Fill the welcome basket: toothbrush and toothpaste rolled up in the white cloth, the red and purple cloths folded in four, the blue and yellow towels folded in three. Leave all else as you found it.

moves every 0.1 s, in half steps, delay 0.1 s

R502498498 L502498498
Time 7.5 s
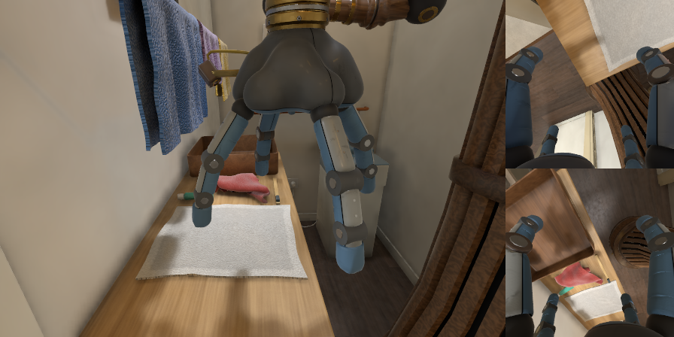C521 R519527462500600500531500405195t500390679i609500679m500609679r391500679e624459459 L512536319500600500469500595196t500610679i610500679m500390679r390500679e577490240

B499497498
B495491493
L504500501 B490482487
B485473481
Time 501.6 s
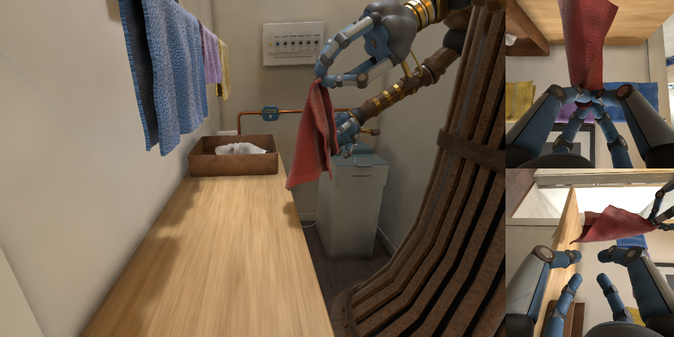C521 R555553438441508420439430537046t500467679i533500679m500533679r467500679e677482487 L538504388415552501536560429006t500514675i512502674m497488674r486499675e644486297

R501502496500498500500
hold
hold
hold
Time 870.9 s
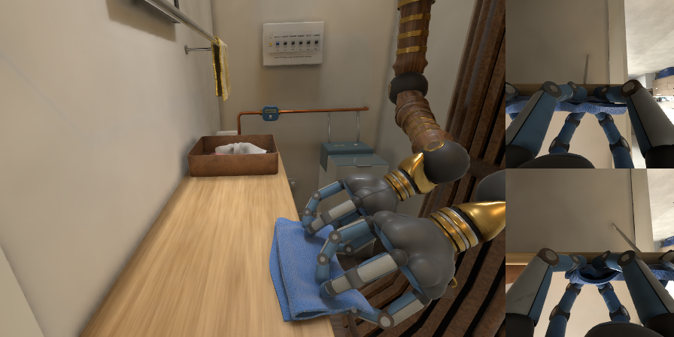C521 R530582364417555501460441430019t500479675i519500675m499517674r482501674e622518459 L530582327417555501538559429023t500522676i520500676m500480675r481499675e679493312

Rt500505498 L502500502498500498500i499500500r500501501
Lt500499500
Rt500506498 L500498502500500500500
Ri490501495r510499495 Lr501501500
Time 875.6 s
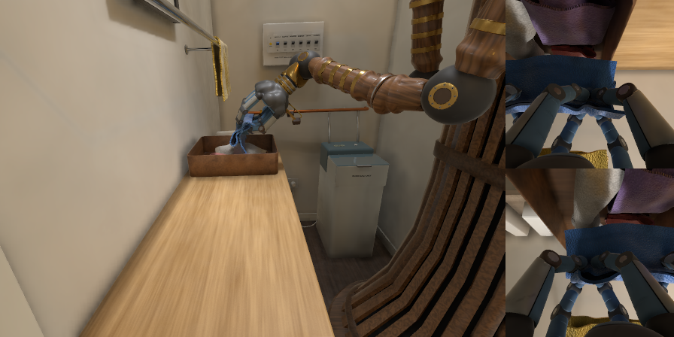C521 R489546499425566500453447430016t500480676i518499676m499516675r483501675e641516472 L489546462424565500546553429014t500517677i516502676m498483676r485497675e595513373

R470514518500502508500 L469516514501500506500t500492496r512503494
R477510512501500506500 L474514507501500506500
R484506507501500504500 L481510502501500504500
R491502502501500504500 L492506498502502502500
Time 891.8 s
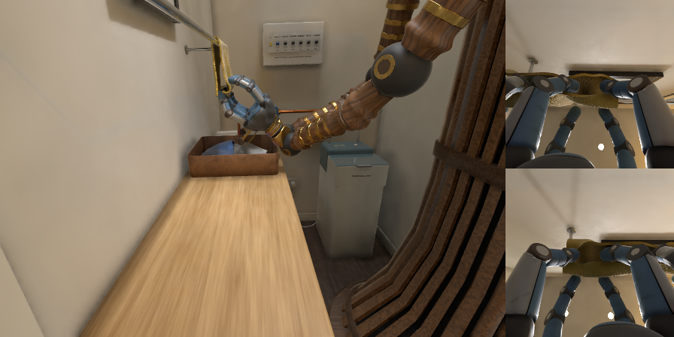C521 R481513499427431500548449429056t500462679i538500679m500538679r462500679e624511507 L481513463428431501450552430056t500537679i538500679m500462679r463500679e578502390

hold
hold
hold
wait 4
R504500499500500498500t500498500i502500500m500502500r498500500 L505500497498500498500t500502500i502500500m500498500r497500500
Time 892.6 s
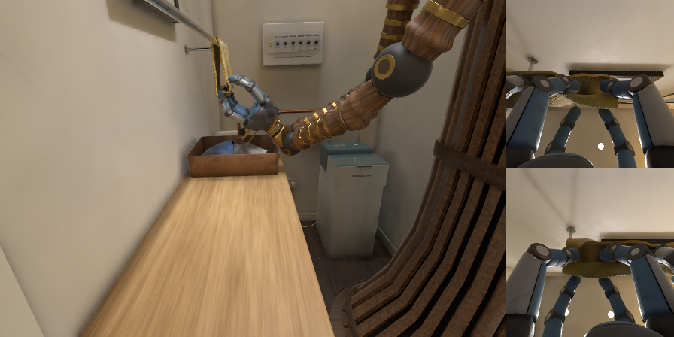C521 R481513499428431501548449429056t500462679i538500679m500538679r462500679e623511506 L481513463427431501450552430056t500537679i538500679m500462679r463500679e578502390

R504504499502500492500t500497500i503500500m500503500r497500500 L505504497499498494500r498500500
R506506499500502488500t500496500i504500500m500504500r496500500 L507508497500498490500t500504500i504500500m500496500r496500500
R507508497500502488500t500498500i502500500r498500500 L508510500500500488500t500502500i502500500m500498500r498500500
R505510497500500488500t500497500i503500500m500504500r496500500 L507510497498500487500t500504500i504500500m500496500r496500500
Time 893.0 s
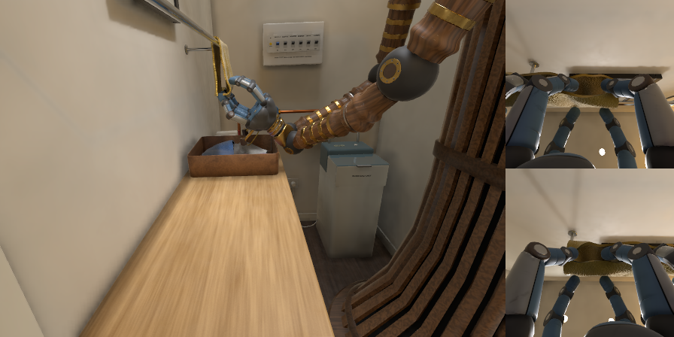C521 R482515499422438501543445428064t500458679i541500679m500541679r459500679e628510508 L482515464422437500455555430063t500541679i541500679m500459679r459500679e582505387

R504510499500500488500i503500500r497500500 L503510496498500487500t500501500i502500500m500498500r498500500
R502508498500500490500t500497500i504500500m500503500r497500500 L503510496500500488500t500503500i504500500m500496500r496500500
R501508496500500490500r498500500e509492514 L502508498500500490500i502500500m500498500r498500500
R501506496500500490500t500498500i503500500m500502500r498500500e509492514 L500506498500500490500t500503500i503500500m500497500r497500500
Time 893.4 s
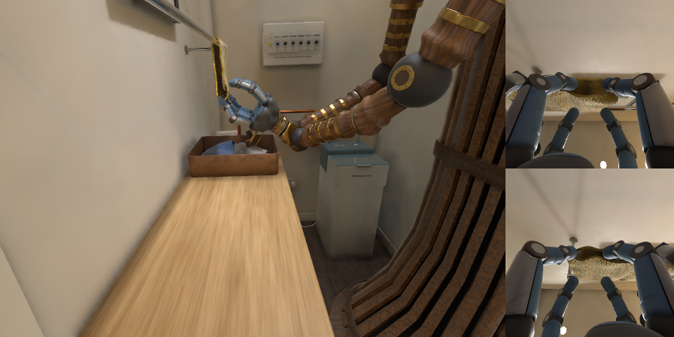C521 R481518499417444501538441429070t500455679i545500679m500545679r455500679e631509510 L482518463417444501460558429069t500544679i544500679m500456679r456500679e585508383

R500506498500498490500t500498500m500502500r497500500 L498506498500500490500i501500500m500499500
R500506498500500492500t500497500i502500500m500503500 L500506498500500492500t500503500i503500500m500497500r497500500
R500504498502500492500i502500500r498500500 L500504498502502492500t500501500i502500500m500498500r498500500
R498502498501500494500t500498500i502500500m500502500r498500500 L498504498501500494500t500503500i503500500m500497500r497500500
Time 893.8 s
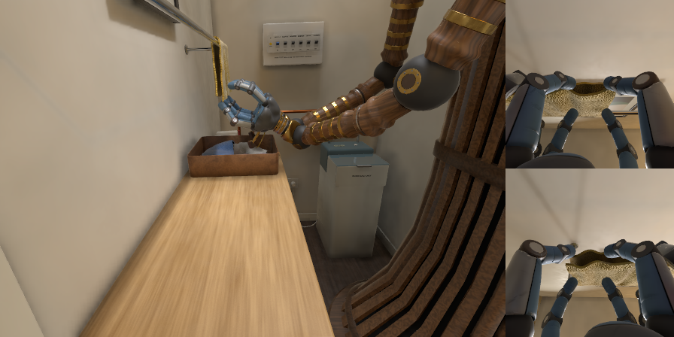C521 R481520500413450501534439429076t500452679i547500679m500548679r453500679e634508512 L481520463413450501464561430074t500547679i547500679m500453679r453500679e587509381

R500502498501500496500 L500502498499500496500
Rm500501500 L500500498
R502498498
R502496498500500500500
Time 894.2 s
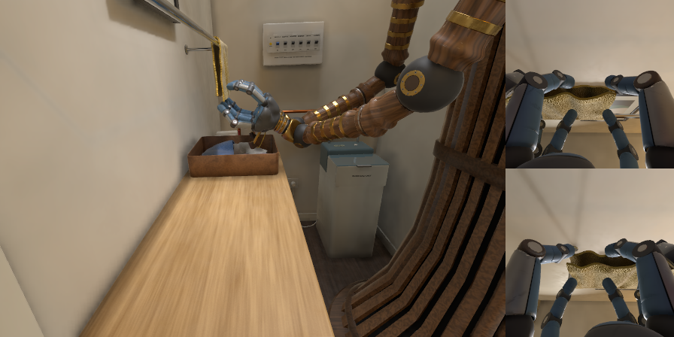C521 R480520500413451501534439429077t500452679i548500679m500549679r452500679e634508512 L480520463413451501465561429078t500549679i549500679m500451679r451500679e588509380

hold
hold
hold
hold
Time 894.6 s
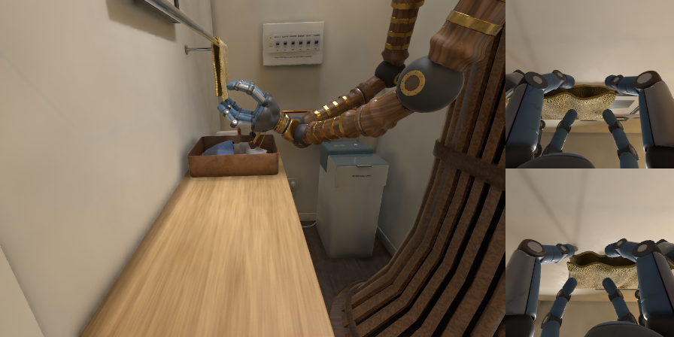C521 R480520500413451501533438429077t500452679i548500679m500549679r452500679e634507512 L480520463413451501465561429078t500549679i549500679m500451679r451500679e588509380

hold
hold
hold
R501496496 L500496498502500502500t500499500r501500500
R499494496500500502500t500501500i499500500m500499500r501500500 L496494497i499500500m500501500
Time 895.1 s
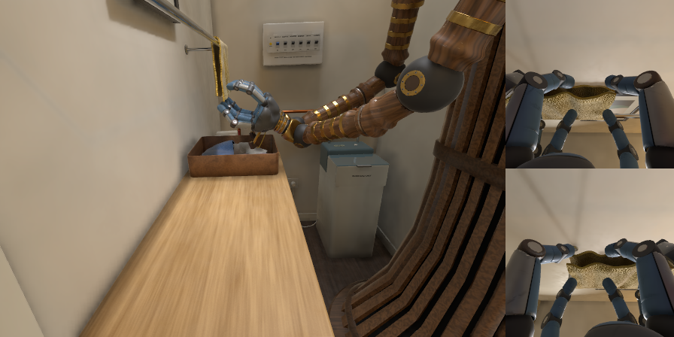C521 R480520499413451501534439429077t500452679i548500679m500549679r452500679e634508512 L480520463413450501464561430078t500549679i549500679m500451679r451500679e587509381

R498492498499500504500 L495492497501500504500
R500492498499498506500 L496492497
R501492496501498506500 L500490498501500504500
R502492498501500504500 L502490498501500506500
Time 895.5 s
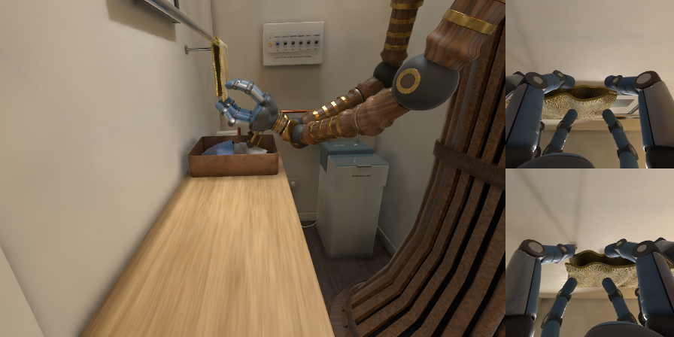C521 R480519499415448500536440429076t500452679i548500679m500548679r452500679e632508512 L479518463414448500463561430076t500548679i548500679m500452679r452500679e586508382

R504490499499502506500 L503492496499500506500
R505488497499500506500 L503492496499500506500
R503490496501500506500 L505490497501500506500
R503490496500500508500 L504488499500500508500t500499500r501500500
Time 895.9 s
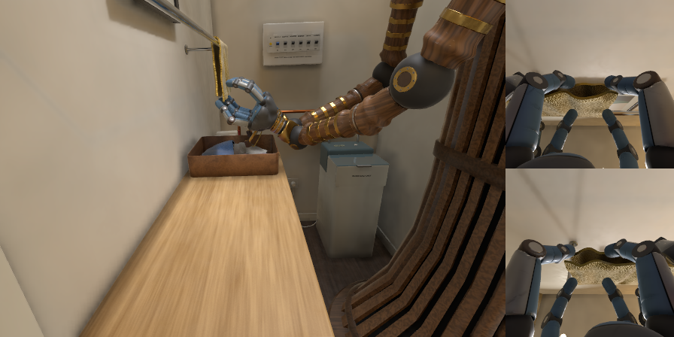C521 R480517499417444501539441429076t500453679i548500679m500548679r452500679e631509511 L479517463417444501460559430076t500548679i548500679m500452679r452500679e585508383

R505490497500500508500 L504488499500500508500
R506488499500500508500t500501500m500499500r501500500 L505488497500500508500i499500500m500501500
R506488499500500510500i499500500 L509490498500500510500
R507490497500500510500t500502500i498500500m500498500r502500500 L509490498500500510500t500499500r502500500
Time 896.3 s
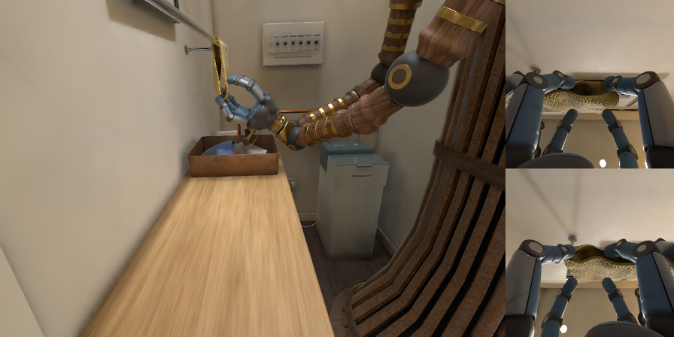C521 R481514499421439501543444429074t500453679i547500679m500547679r453500679e629509509 L480515463421439501456556430075t500547679i547500679m500453679r453500679e583506385

R507492497500500508500t500504499i495500499m500494499r506500499 L507490497500500508500t500498500i498500500m500502500
R507492497500500508500t500508498i489500497m500488497r512500497 L507492497500500508500t500497500i497500500m500503500r503500500
R507492497500500508500t500512496i483500495m500483494r517500494 L507494497500500508500t500495498i493500498m500507498r507500498
R507494497501500506500t500511497m500485495r515500495 L507494497501500506500t500490497i487500496m500513496r514500496
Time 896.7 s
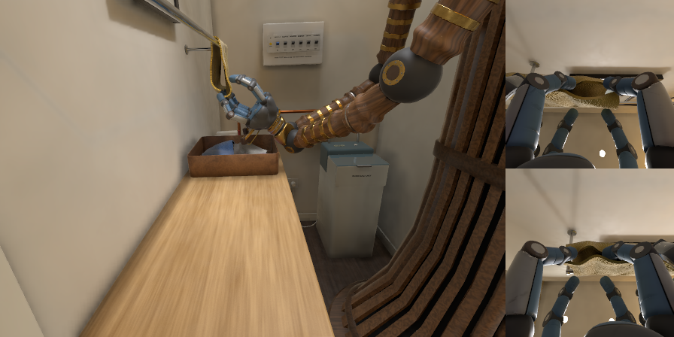C521 R482513499425434501546447429049t500464676i534500675m500533675r467500675e627510508 L482513463425434501452553430065t500542678i542500678m500458678r458500678e580505387

R506496499499500506500t500506499i493500498m500493498r507500498 L507494497501500506500t500489496i484500494m500516494r516500494
R504496499499500504500t500501501i500500501m500500501r500500501 Lt500493498i490500497m500510497r510500497
R503496496t500499502i503500503m500504503r496500503 Lt500498500i498500500m500503500r503500500
Rt500498502i504500503m500504503r496500503 Lt500501501i503500502m500497502r497500502
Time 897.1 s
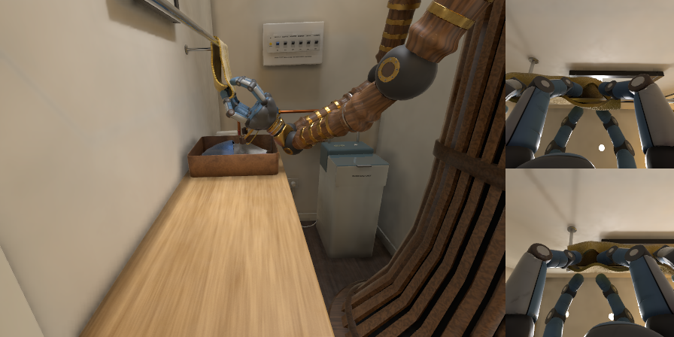C521 R483513499426432501547448429045t500466677i532500676m500531676r469500676e626510507 L482513463427432501451552430045t500534676i531500675m500469675r470500675e580504388

Rm500503502r497500502 Lt500502502i504500503m500496503
Ri502500501 Li504500502m500496502r496500502
Rm500502501r498500501 Li503500502m500497502r497500502
Ri502500501
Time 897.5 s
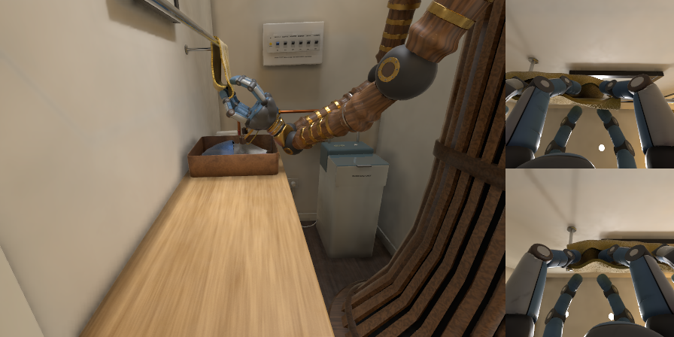C521 R483513499426432501547448429048t500465678i534500677m500533677r467500677e626511507 L482513463427432501451552430051t500536678i535500677m500465677r466500677e580504388

Rt500499501m500502501r498500501 Lt500501501m500498501r498500501
hold
Li501500500
hold
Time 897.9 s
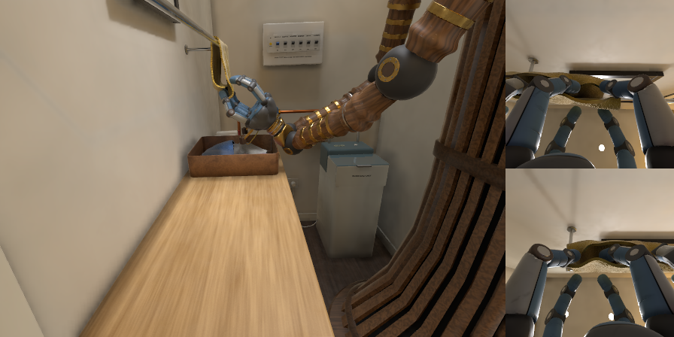C521 R483513499426432501547448429051t500464679i536500678m500535678r465500678e626511507 L482513463427432501451552430054t500537679i536500678m500464678r465500678e580504388

hold
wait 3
R507498497502500502500 L507498497500500502500
R511500498501500504500i499500501m500500501r500500501 L511500498499500504500t500499500i499500501m500501501r500500501
R513500498t500503499i497500499m500498499r502500499 L513500496501500504500t500497499i497500499m500503499r503500499
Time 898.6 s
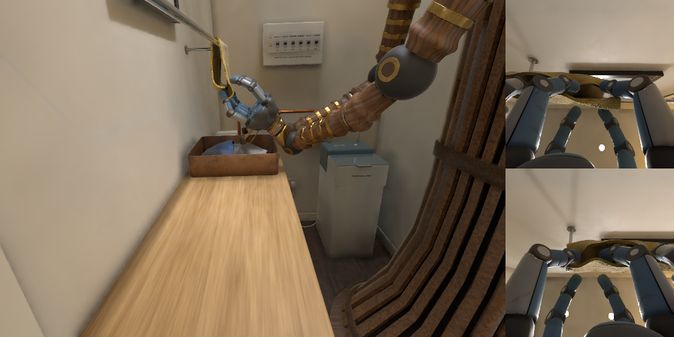C521 R483513499427431501548449429051t500464679i536500678m500535678r465500678e626511507 L483513463427431501451551430054t500537679i537500678m500464678r464500678e579503388

R513500496499502504500t500507497i492500497m500492497r508500497e496500501 L513500496501500504500t500493497i490500496m500510496r510500496
R513500496501502506500t500511496i486500494m500486494r514500494e494500501 L513500496t500488495i484500493m500516493r517500493
R513502498t500510496i486500494m500486494r514500494e494502499 L513500498500500502500m500514494
R512500500i490500496m500490496r510500496 L513500498499500504500t500494498i491500497
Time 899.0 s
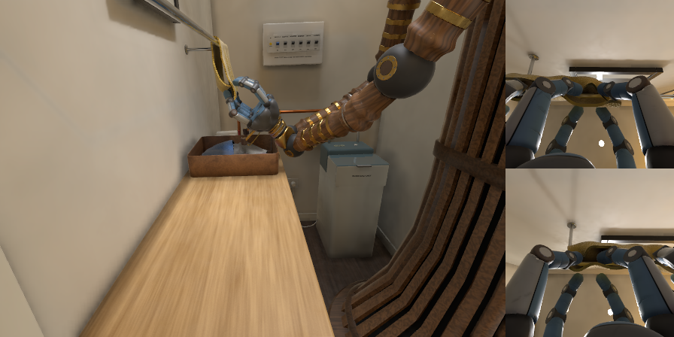C521 R486513499429429501549450428032t500473675i525500674m500525674r475500674e625511507 L485513463429430501450550430032t500527675i525500673m500476674r476500674e580503389

R511498498500500502500t500504499i494500498m500494498r506500498 L511498498t500497500m500505499r504500499
R509498498t500503499 L509498496t500497500i497500500r503500500
R509498498500500502500t500503500i497500500m500497500r503500500 L509498496502500502500t500497500i497500500m500503500r503500500
R509498498 L509498498t500497500i497500500m500503500r503500500
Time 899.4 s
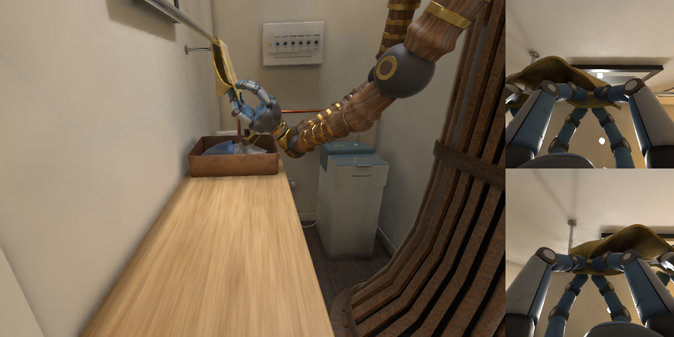C521 R488513499430428501549450428018t500479673i517500672m500517671r483500671e626511507 L487514463430428501448549430019t500522674i518500672m500483672r483500672e579503390

R507498497502500502500t500502500i498500500m500497500r503500500 L506498499t500497499i497500499m500503499r503500499
R507498497t500503499i497500499m500497499 L507498497t500497499i497500499m500504499r503500499
Ri497500499m500497499r503500499 L507496497i497500499r503500499
R505498497t500502500i497500499m500497499 L507496497t500498500
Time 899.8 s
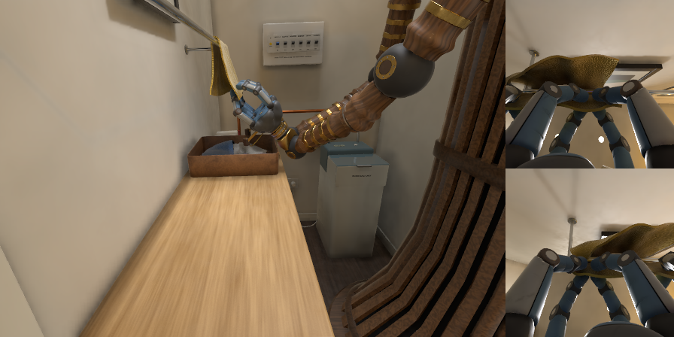C521 R488514499431428501550451428013t500482673i515500672m500515672r486500671e626511507 L488514463431428501448549430013t500518673i516501672m499485672r486500671e580503390

R507498497t500502500 L505498497i497499500r502500500
Ri497501499m501497499r503500499 L505500497t500498500m501503499
Rt500503499m501496499 L505498497i497499499r503500499
R502498498i496501499 Lt500498500i496499499m501504499
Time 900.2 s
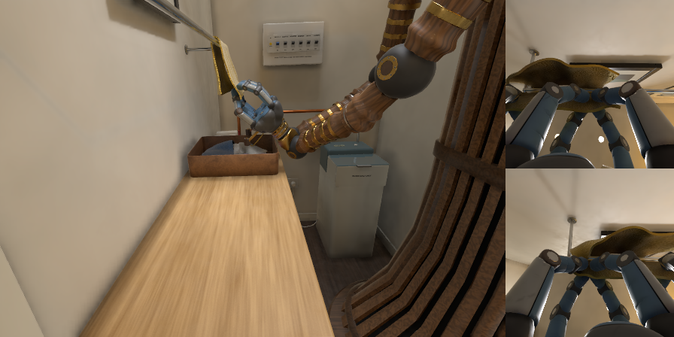C521 R489514499431428501550451428012t500483674i515499672m499514672r486500672e627510508 L489514463431428501448549430012t500517674i515501672m499486672r487500672e580503390

R505498497500500498500r503500499 Lt500497500m501505499r504500499
Rt500503499i495501498m500495498r504500499 L505498497500500498500m501505498
R504498499 Lt500497499i495499498m501506498r505501499
R504498499t500504499m501495498 L505498497t500496498i494499497m501506497
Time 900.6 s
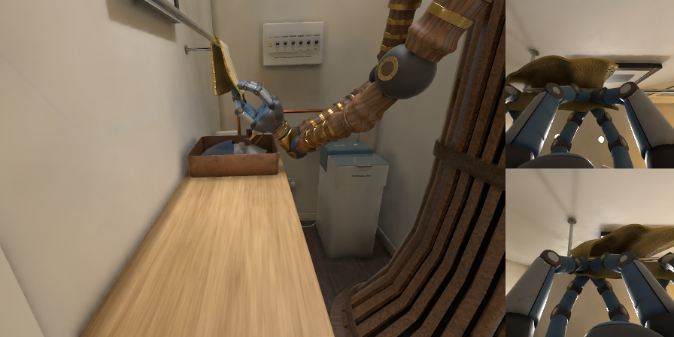C521 R489514499430429501549451428012t500483674i514499673m499514673r487501672e628510508 L489514463430429500449550430011t500516675i515501673m499486673r487499673e581504389

R504498499498500498500i495501498r504499498 L505498497m501507497r506501497
R507496497m501494497r505499498 L507498497498500498500t500495498i493499497
R511496498500500498500t500505498i494501497 L509496498
R511496498i494501497m501493497 L511494496500500498500
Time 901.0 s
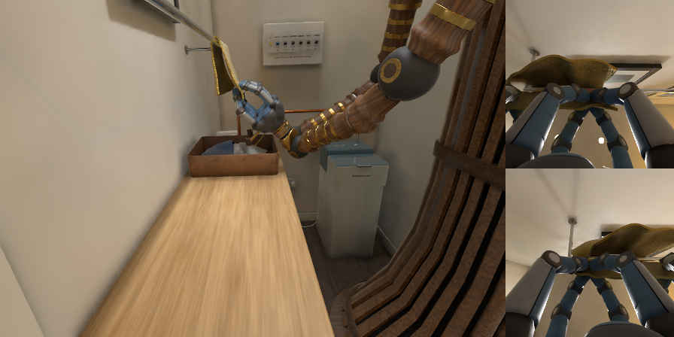C521 R490514499429430501548450428011t500483675i514499673m499514673r487501673e629510509 L490514463429429501449550430009t500516675i514502674m499487674r488498673e582505387

R509494498500500498500r506499497 L509494496t500495498m501507496r506502497
Rt500505497i493501497 L505496497500500498500i493498496
Rt500506497 L503498496m501508496
L503498496i492499496r507502496
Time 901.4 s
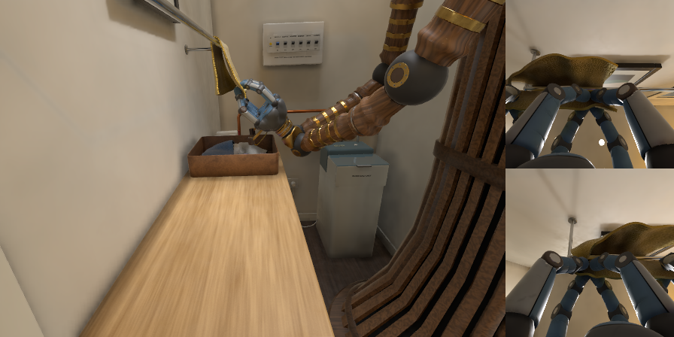C521 R491513499428430501548449428011t500484675i514499674m499514674r487501673e631509509 L491513463428431501450551430009t500515675i514501674m499487674r488498673e584506385

Rm501493496
Rm501492496r507499497
Ri493501496 Lt500494497
hold
